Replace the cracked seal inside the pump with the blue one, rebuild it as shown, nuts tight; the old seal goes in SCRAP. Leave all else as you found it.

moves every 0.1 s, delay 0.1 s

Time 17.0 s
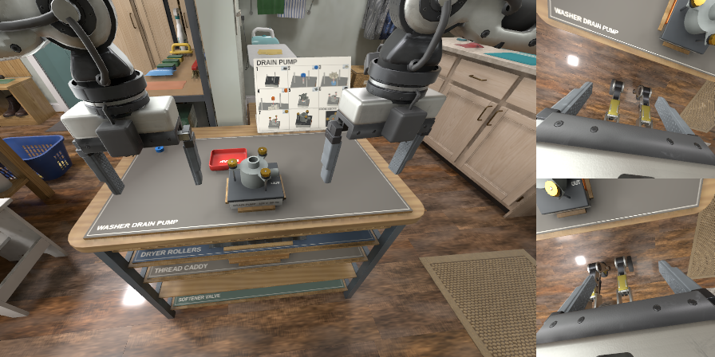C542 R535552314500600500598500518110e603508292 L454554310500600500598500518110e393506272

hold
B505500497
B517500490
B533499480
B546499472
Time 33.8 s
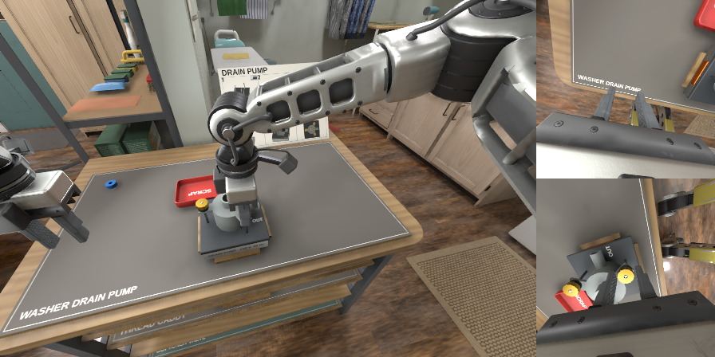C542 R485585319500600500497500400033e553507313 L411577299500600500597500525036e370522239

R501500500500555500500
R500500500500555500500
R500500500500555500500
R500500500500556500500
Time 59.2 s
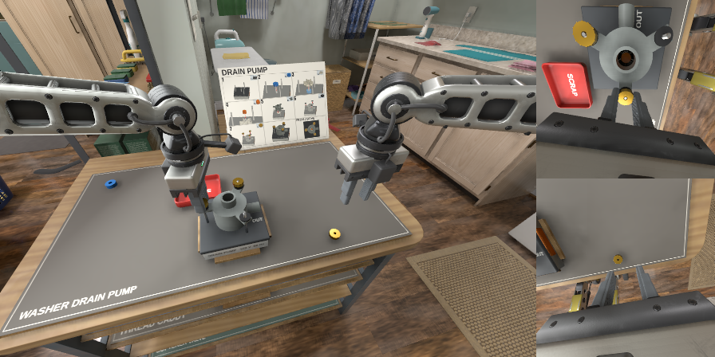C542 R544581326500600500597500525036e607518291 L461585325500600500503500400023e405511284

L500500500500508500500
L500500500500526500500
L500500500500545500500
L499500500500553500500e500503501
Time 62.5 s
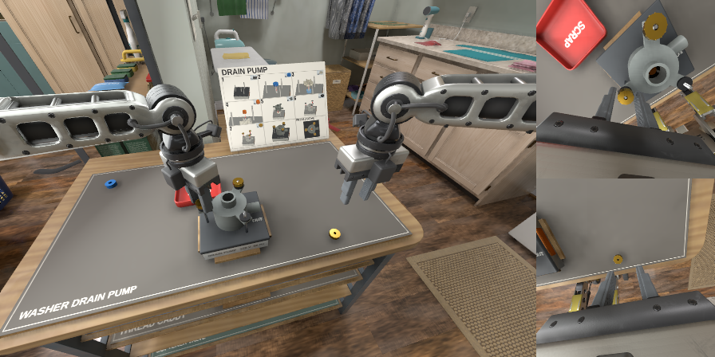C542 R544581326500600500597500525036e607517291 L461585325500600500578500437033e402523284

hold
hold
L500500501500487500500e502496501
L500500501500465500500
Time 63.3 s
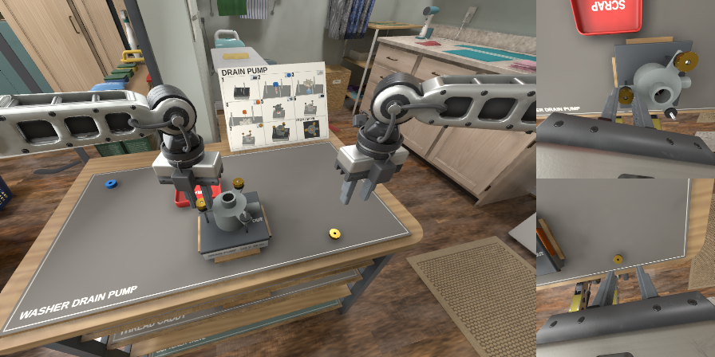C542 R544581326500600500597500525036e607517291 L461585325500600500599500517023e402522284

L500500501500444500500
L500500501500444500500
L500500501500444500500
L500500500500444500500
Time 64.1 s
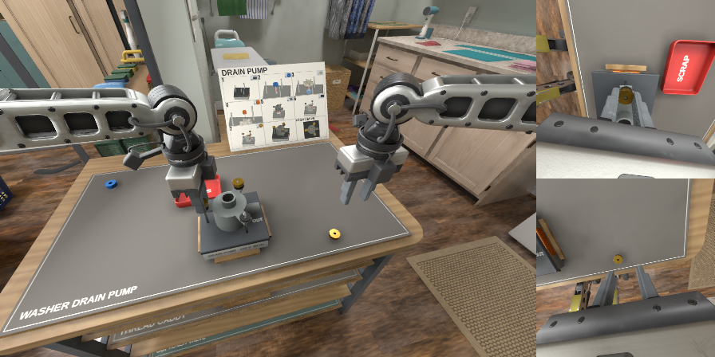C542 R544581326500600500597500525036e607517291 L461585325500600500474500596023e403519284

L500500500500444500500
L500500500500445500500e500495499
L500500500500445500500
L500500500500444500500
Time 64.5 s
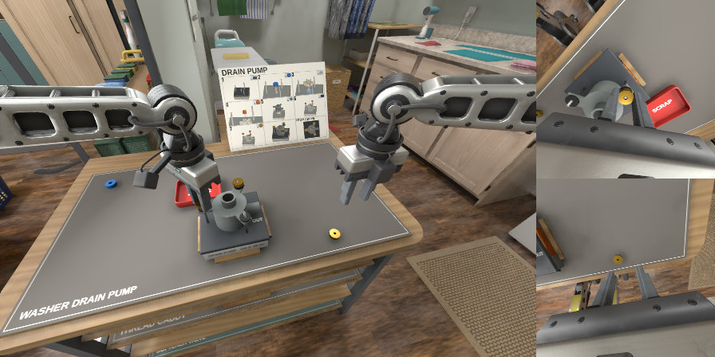C542 R544581326500600500597500525036e607517291 L461585325500600500411500545023e403517284

L500500500500444500500
L500500500500444500500e501492499
L500500500500444500500
L500500500500445500500
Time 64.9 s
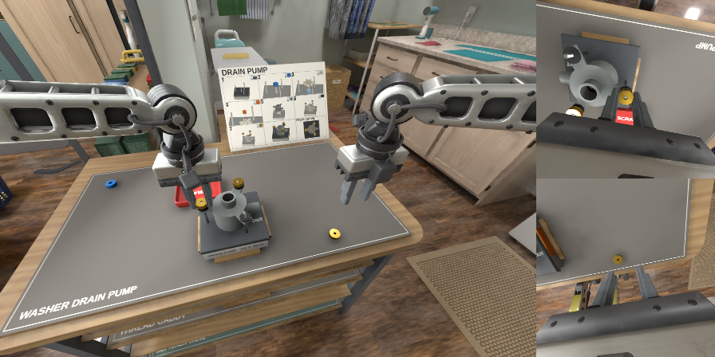C542 R544581326500600500597500525036e607517291 L461585325500600500407500464023e404514284

L500500500500445500500
L500500500500444500500
L500500500500444500500
L500500500500445500500
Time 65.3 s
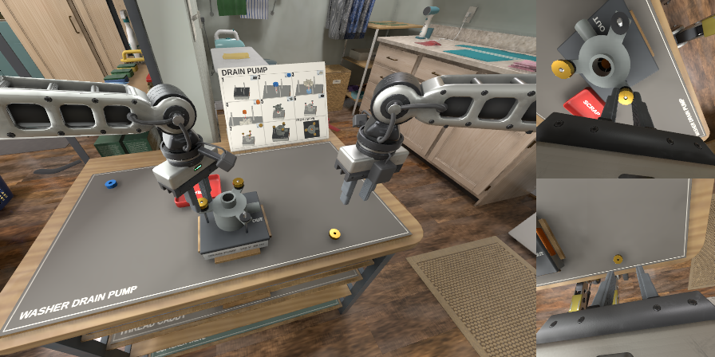C542 R544581326500600500597500525036e607517291 L461585325500600500464500407023e404513284

L500500500500457500500
L500500500500479500500
L500500500500494500500
Le502496500
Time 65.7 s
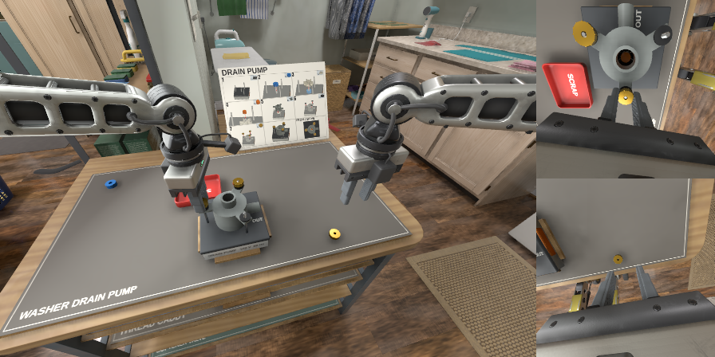C542 R544581326500600500597500525036e607517291 L461584325500600500503500400023e405512284

hold
hold
hold
hold
L500500500500503500510
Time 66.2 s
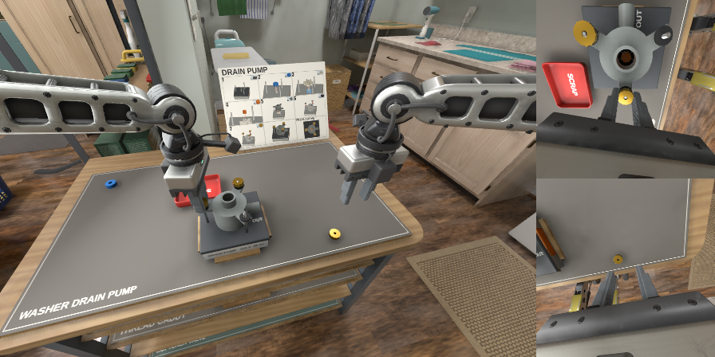C542 R544581326500600500597500525036e607517291 L461584325500600500503500400023e405511284

L500500500500508500500
L500500500500526500500
L500500500500545500500
L500500501500553500500
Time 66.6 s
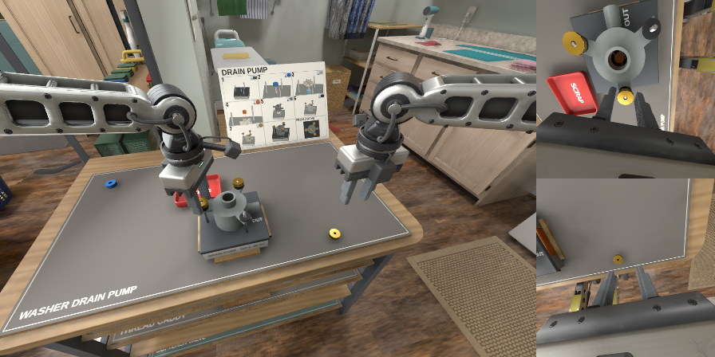C542 R544581326500600500597500525036e607517291 L461584325500600500465500406033e405512284

L500500500500555500500
L500500500500555500500
L500500500500555500500
L500500500500555500500e499502500
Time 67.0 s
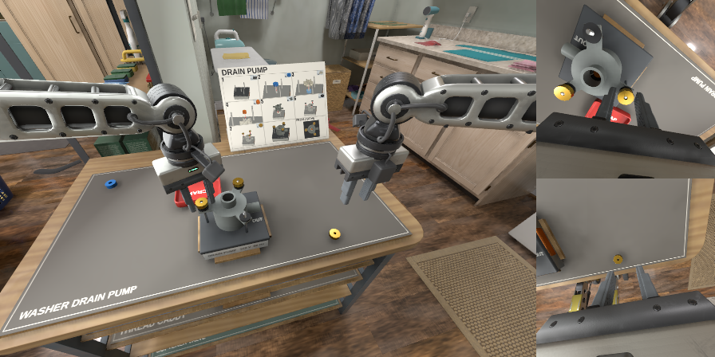C542 R544581326500600500597500525036e607517291 L461584325500600500408500461033e404515284

L500500500501555500500
L500500500501555500500
L500501500500555500500
L500500500500555500500
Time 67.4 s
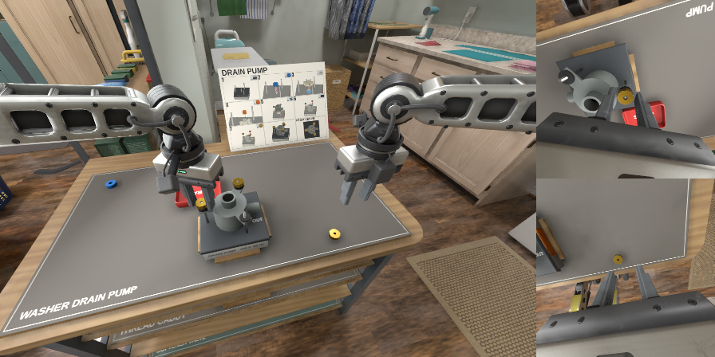C542 R544581326500600500597500525036e607517291 L461585325500600500409500542033e403517284

L500500500500555500500
L500500500500556500500e500501500
L500500500500555500500
L500500500500555500500
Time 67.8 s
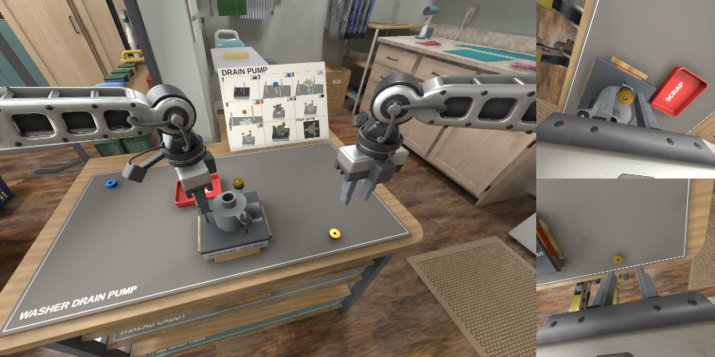C542 R544581326500600500597500525036e607517291 L461584325500600500469500595033e403518284

L500500500500555500500
L500500500500555500500
L500500500500555500500
L500500500500555501500
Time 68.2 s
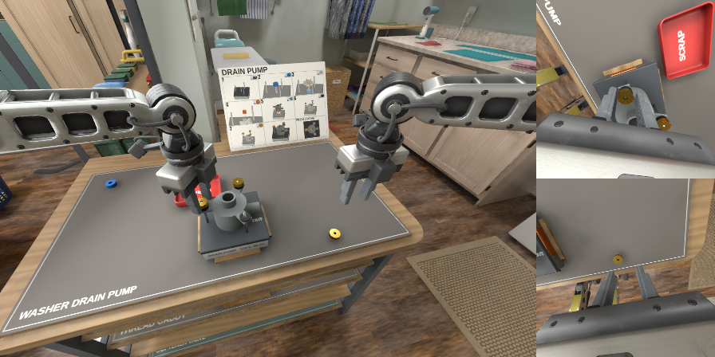C542 R544581326500600500597500525036e607517291 L461584325500600500549500587033e402520284

L500500500500555500500e501501501
L500500500500555500500
L500500500500555500500
L500500500500556500500
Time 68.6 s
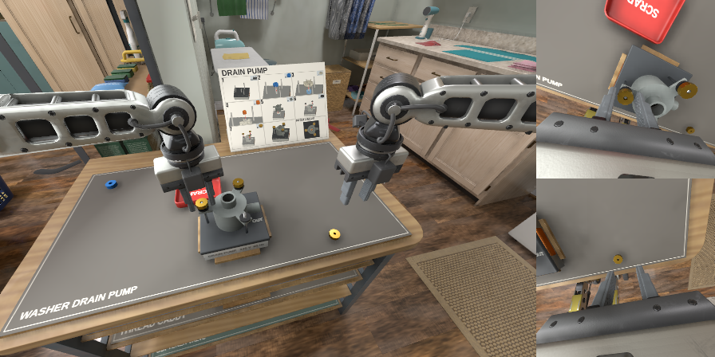C542 R544581326500600500597500525036e607517291 L461585325500600500597500523033e402522284

L500500500500556500500
L500500500500555500500e500500500
L500500500500551500500
L500500501500532500500
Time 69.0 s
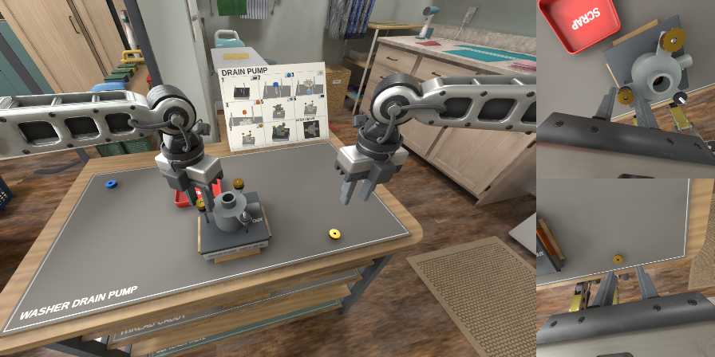C542 R544581326500600500597500525036e607517291 L461585325500600500584500445033e402522284

L500501500500512500500
L500500500
hold
L500500500500499500467
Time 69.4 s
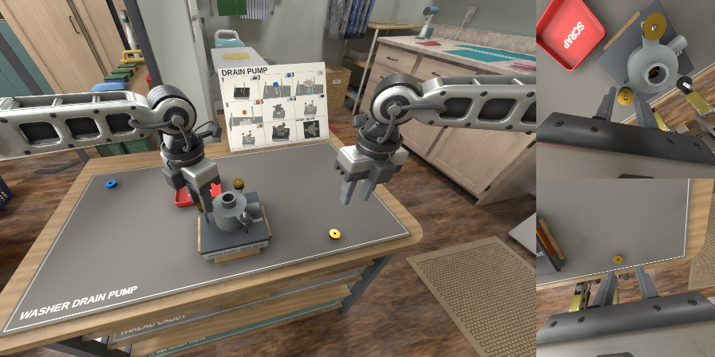C542 R544581326500600500597500525036e607517291 L461585325500600500577500436033e402523284

L500500500
hold
hold
hold
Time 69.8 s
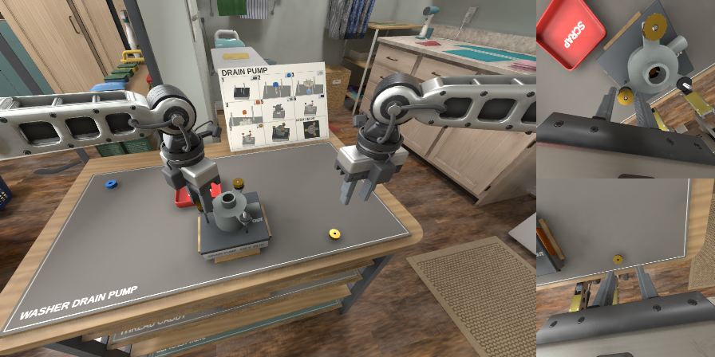C542 R544581326500600500597500525036e607517291 L461585325501600500578499437024e402523284

hold
L500500500500496501500
L500500500500477500500
L500500500500457500500
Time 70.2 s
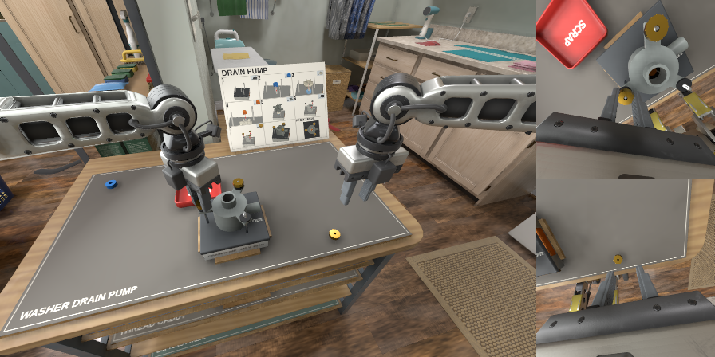C542 R544581326500600500597500525036e607517291 L461585325500600500586500449023e402523284

L500500500500448500500
L500500500500446500500e501495500
L500500500500446500500
L500500500500445500500
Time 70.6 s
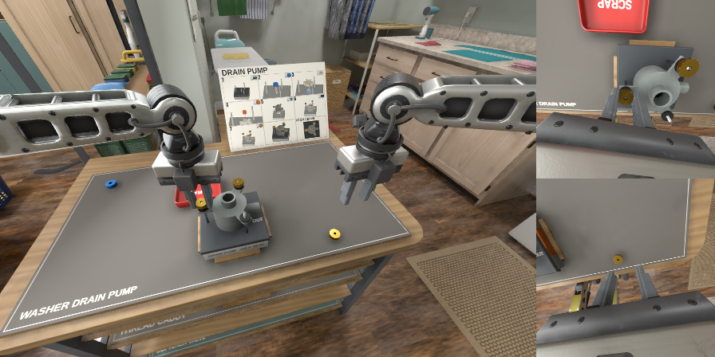C542 R544581326500600500597500525036e607517291 L461584325500600500597500525023e402521284

L500500500500445500500
L500500500500446500500
L500500500500446500500
L500500500500445500500e501495500
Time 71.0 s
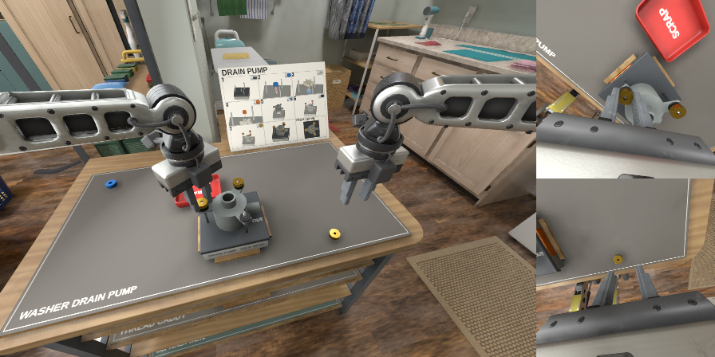C542 R544581326500600500597500525036e607517291 L461584325500600500548500588023e402520284

L500500500500445500500
L500500500500446500500
L500499500500446500500
L500499501500445500500e502493500
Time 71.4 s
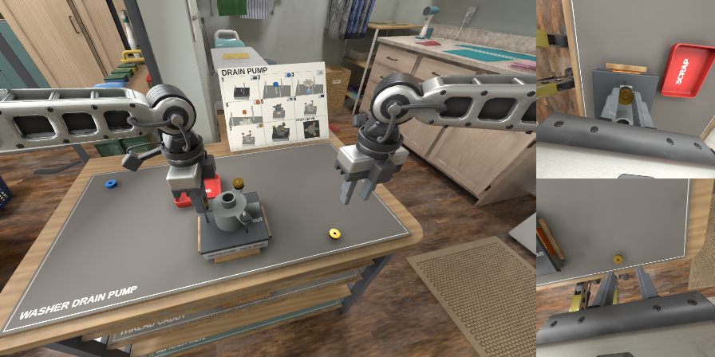C542 R544581326500600500597500525036e607517291 L461584325500600500469500595023e403519284

L500498501500445500500
L500498501500445500500
L500498500500446500500
L500499500500449500500
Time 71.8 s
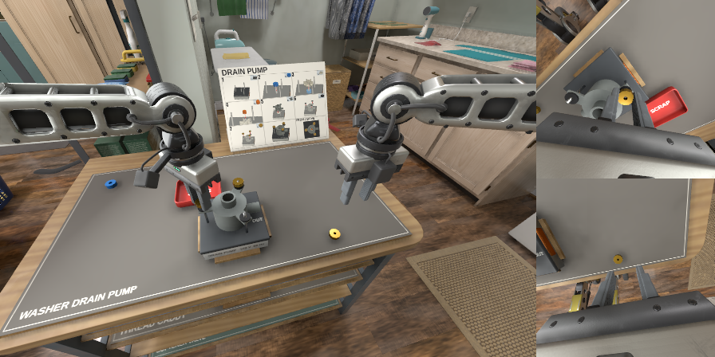C542 R544581326500600500597500525036e607517291 L461584325500600500409500542023e403516284

L500499500500468500500
L500500500500489500500
hold
L500500500500500500500
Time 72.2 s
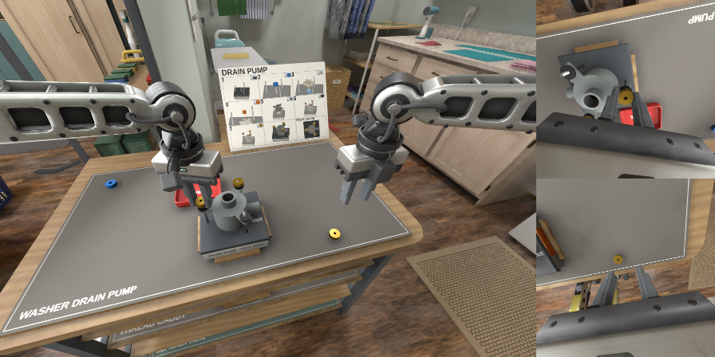C542 R544581326500600500597500525036e607517291 L461584325500600500401500515023e403516284

L500499500
L500494500
R499500500500501500500 L500488500500501500500
R495500501500506500500 L497484501500505500500
R490500503500513500500 L493483502500511500500
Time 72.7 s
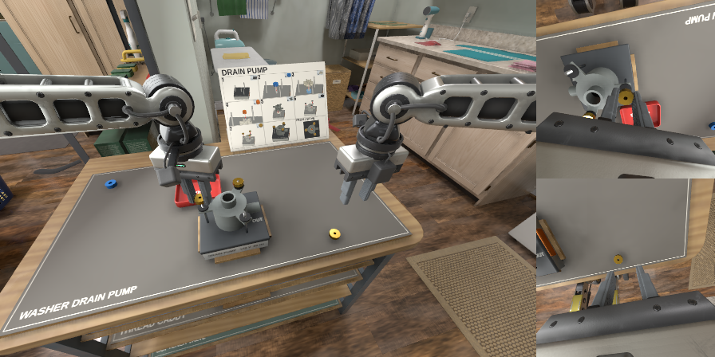C542 R543581326500600500598500522036e606517292 L461579326500600500402500518023e403514283

R480499506500524500500 L485488503500523500500
R470499508500536500500 L477494505500536500500
R461499509500546500500 L469499507500548500500e484503489
R456499511500553500500 L465501508500555500500
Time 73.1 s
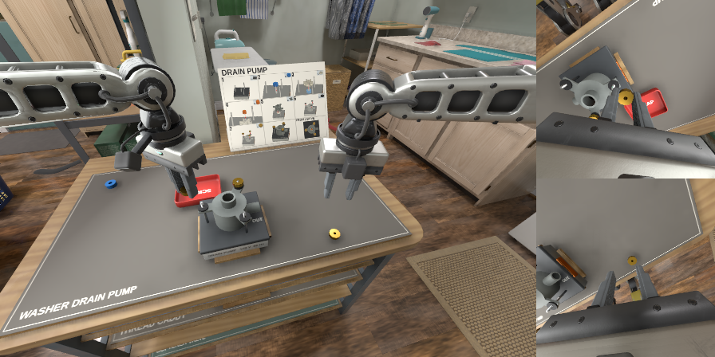C542 R531581330500600500596500472036e596515300 L451576328500600500423500563023e398514280

R455498512500555500500e459490524 L464503508500556500500
R455498511500555501500e459490520 L465505508500556500500
R456498511501555501500e458493517 L465506508500556501500
R456498511501554500500e458494514 L465509508500556501500
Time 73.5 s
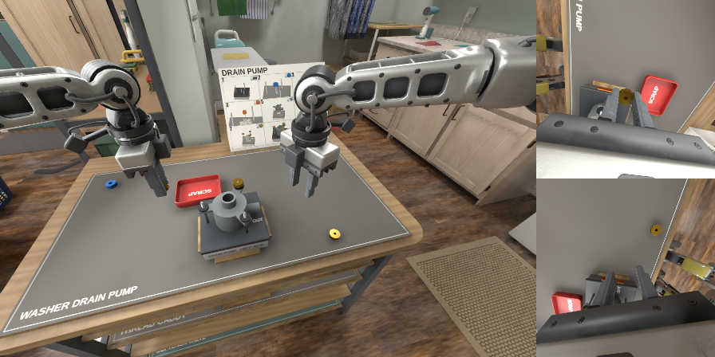C542 R512580335500600500544500410036e578511309 L436578331500600500495500600023e391518275

R456498511500554500500e456495512 L465513508500555500500
R456499511500554500500e456497509 L465516508500555500500
R457499511500554500500e456498506 L465525508500556500500
R458499511501552501500e456498503 L466534508500555500500
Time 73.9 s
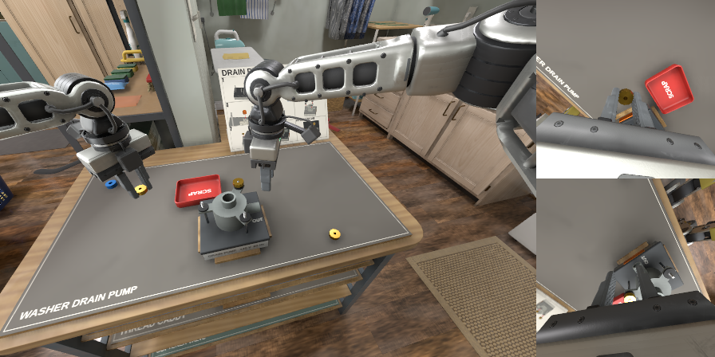C542 R493579339501600499466499406036e558510314 L420586335500600500570500571023e387523271

R464499509501544501500 L472541506501545500500
R473499507501534500500 L480545504501533501500
R483499505500523500500 L489541503500519501500
R490500503500513500500 L496532502500509500500
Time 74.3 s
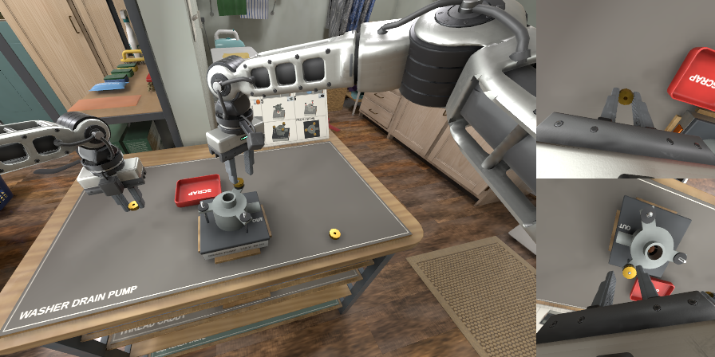C542 R480579343500600500423500436036e545509313 L411604337500600500596500528023e387532271

R496500501 L499521500
R499499500500501500500 L500512499
L500505500
R500500500
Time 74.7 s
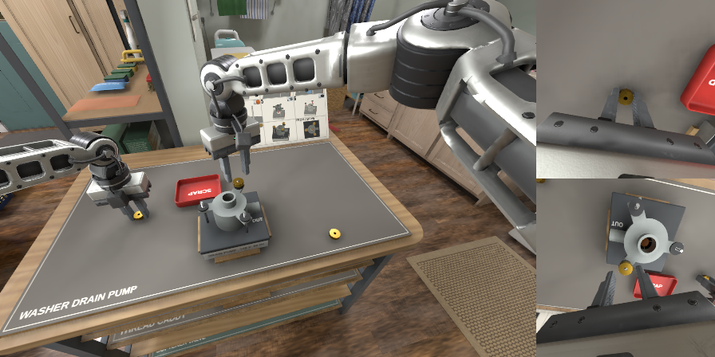C542 R479578343500600499420500440036e543510313 L411610337500600500597500525023e387535272

hold
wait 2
R500504500 L501501500500500500513
R500509500
R500513500 L500500500
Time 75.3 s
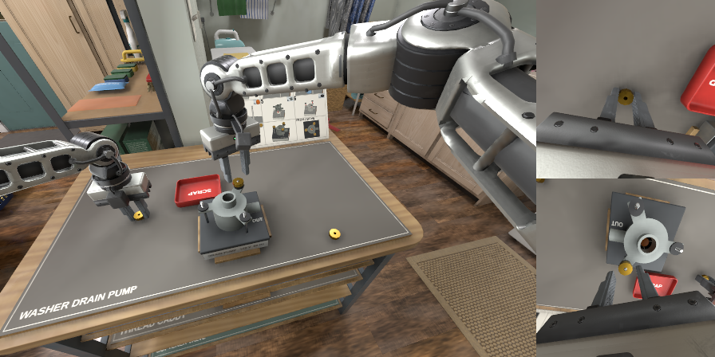C542 R479580343500600500420500440036e543511314 L411610337500600500597500525036e388535272

R500514500
R500512500 L500495500
R500507500 L500490500
R500503500 L500480500
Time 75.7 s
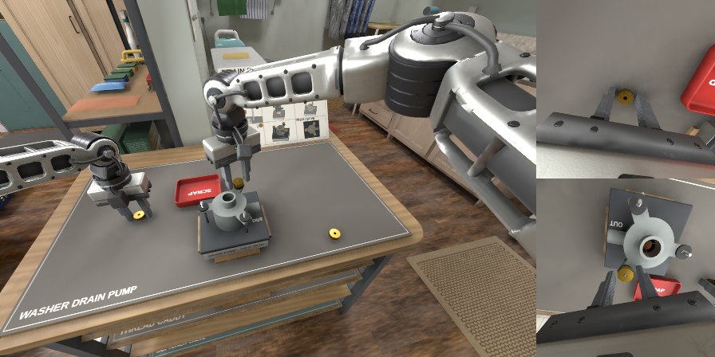C542 R479585343500600499420500440036e543513314 L411609337500600500597500525036e387534271

R500501500501500500464 L500470500
L499461498
L498456495e493479491
L496457489e491480488
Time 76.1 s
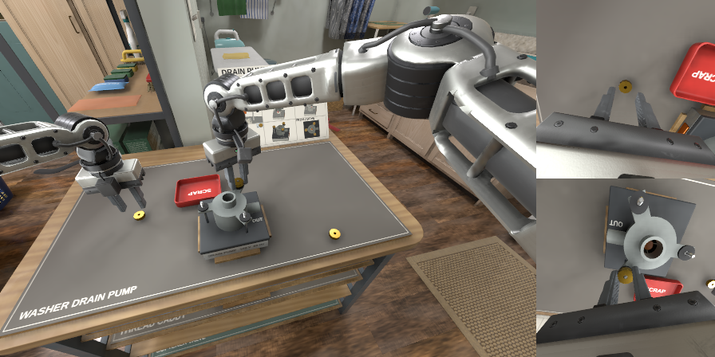C543 R479586343500600500420501440023e543513314 L411595336500600500597500525036e385527269

R500499500500497501500 L494463485500500500497e489483484
R500499500500479500500 L493476482
R500499500500460500500 L494487484
R500499500500451500500 L496495488
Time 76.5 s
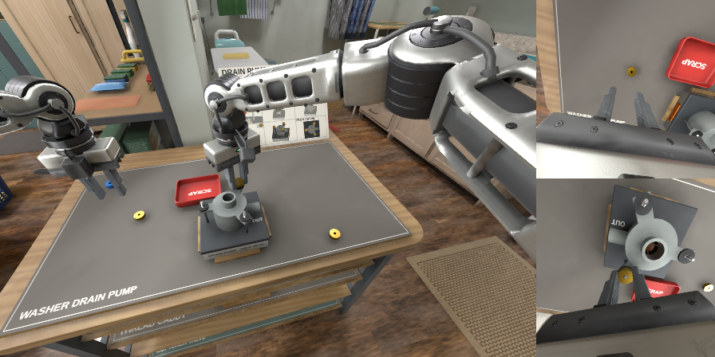C542 R479586343500600500435500424023e543514314 L408581329500600501597500525033e380522262

R500499500500450500500 L497498493
R500499500500450500500 L499500497
R500499500500449500500
R500499500500449500500
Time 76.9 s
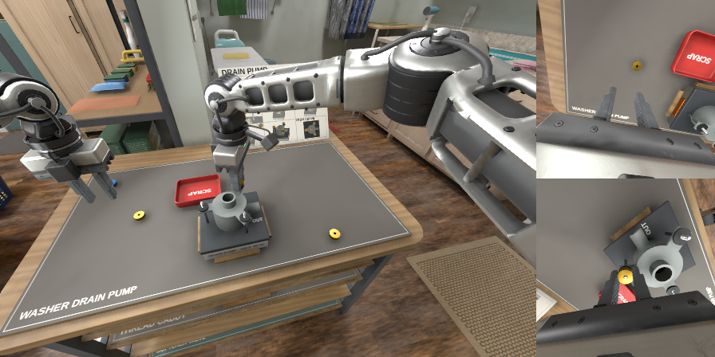C542 R479586343500600500504500400023e544517315 L407581327500600500597500525033e379522260

R500499500500450500500
R500499500500450500500e501501500
R500499500500449500500
R500499500500449500500
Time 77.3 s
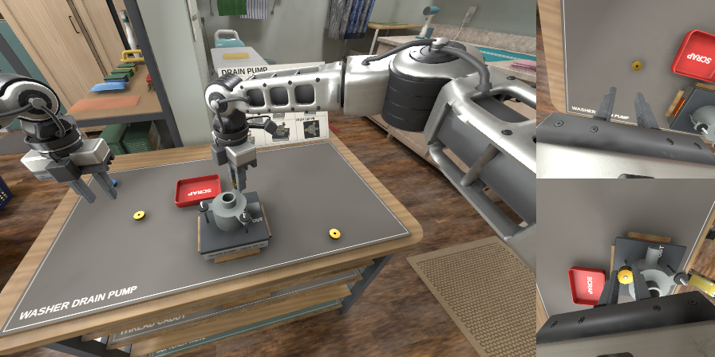C542 R479585343500600500571500430023e545518315 L407581327500600500597500525033e379522260

R500499500500450500500
R500499500500450500500
R500499500500449500500
R500499500500449500500
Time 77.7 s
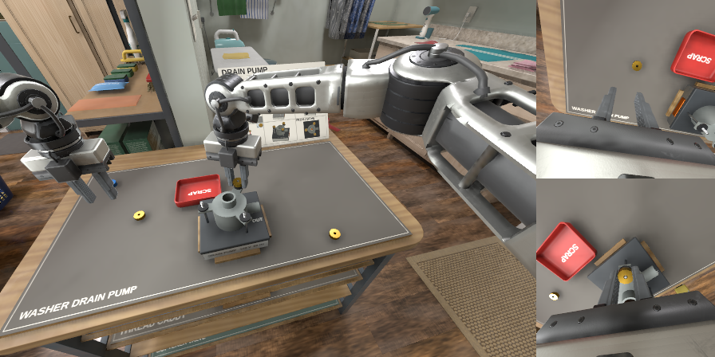C542 R479585343500600500600500498023e545520315 L407581327500600500597500525033e379522260

R500499500500449500500
R500499500500450500500
R500499500501453500500e500498500
R500499500501470500500
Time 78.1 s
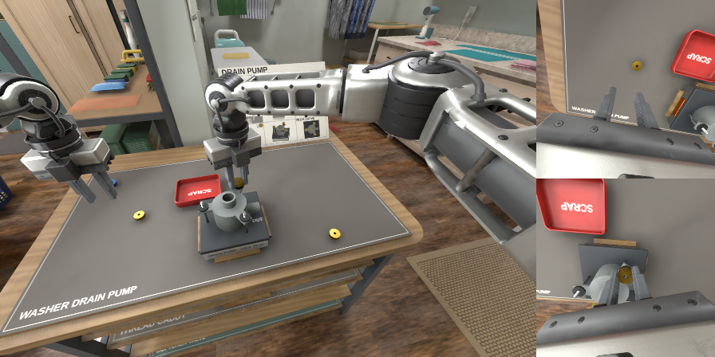C542 R479585343500600500574500567023e546521316 L407581327500600500597500525033e379522260

hold
hold
hold
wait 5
R500498500
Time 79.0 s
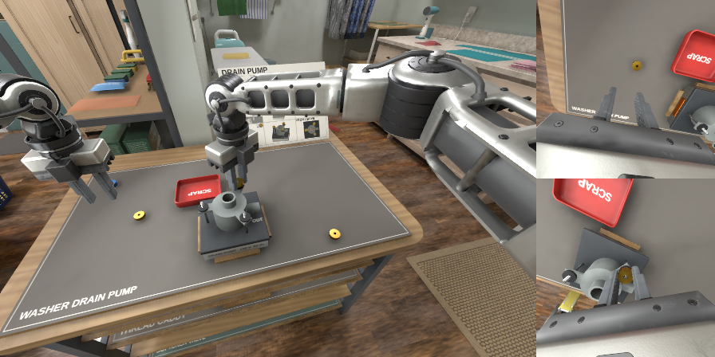C543 R479585343500600500561500579023e546521315 L407581327500600500597500525033e379522260

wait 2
R500498499500502500510
R500498499500508500500
R500499500500526499500
R500501500500544499500
R500501500500553500500
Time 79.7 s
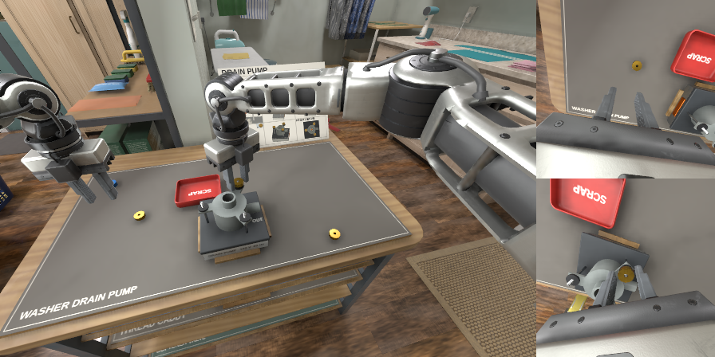C542 R479585343500600500580500559033e545521316 L407581327500600500597500525033e379522260

R500500500500555500500
R500500500500555500500
R500500500500555500500
R500500500500555500500e498493499
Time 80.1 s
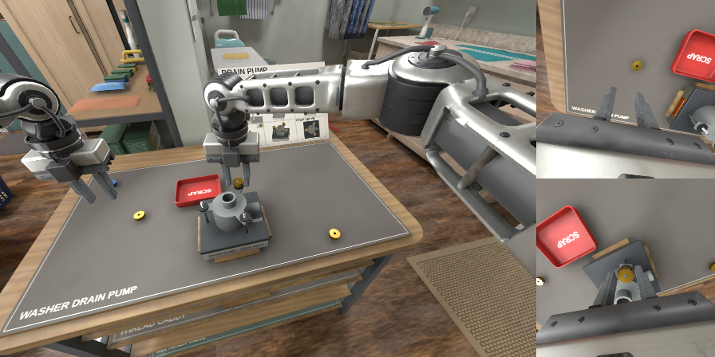C542 R479585343500600500598500482033e545520315 L407581327500600500597500525033e379522260

R500500500500555500500
R500500500500555500500
R500500500500556500500
R500500500500556500500
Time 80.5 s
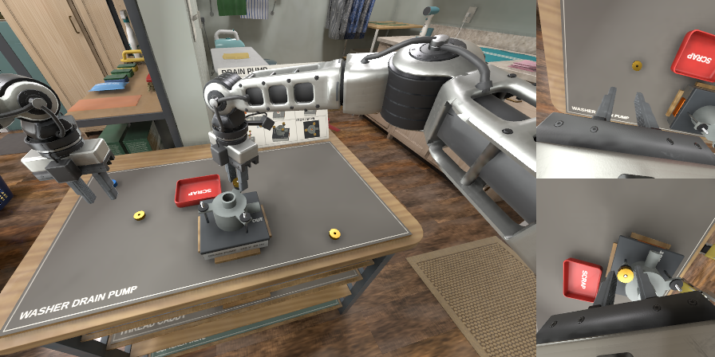C542 R479585343500600500553500415033e544517315 L407581327500600500597500525033e379522260

R500500500500555500500
R500500500500555500500
R500500500500555500500
R500500500500555500500e498491498
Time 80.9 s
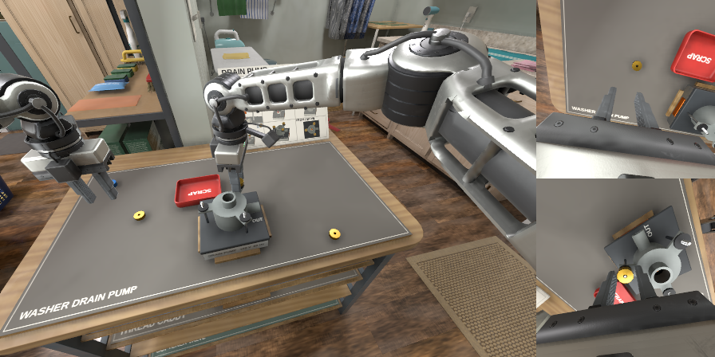C542 R479585343500600500473500404033e544515315 L407581327500600500597500525033e379522260

R500500500500555500500
R500499500500555500500
R500500500500555500500
R500500500500555500500
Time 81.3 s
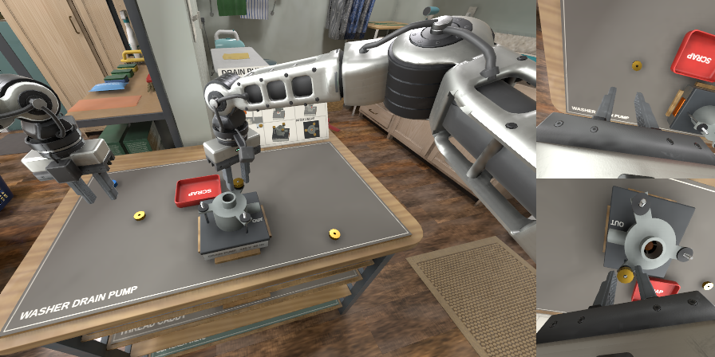C542 R479585343500600500411500454033e543512314 L407581327500600500597500525033e379522260

R500500500500555500500
R500500500500555500500
R500500500500555500500e495491497
R500500500500555500500
